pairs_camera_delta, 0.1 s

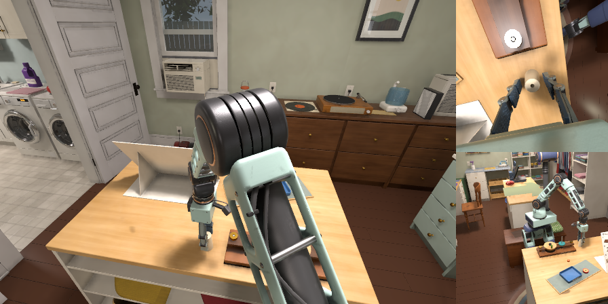R -73 295 733, 0 86 51, -16 51 -85, 56. Base. Camera 684, 0 -85 -52

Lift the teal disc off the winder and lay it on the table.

position x=+0 y=-7 z=-4
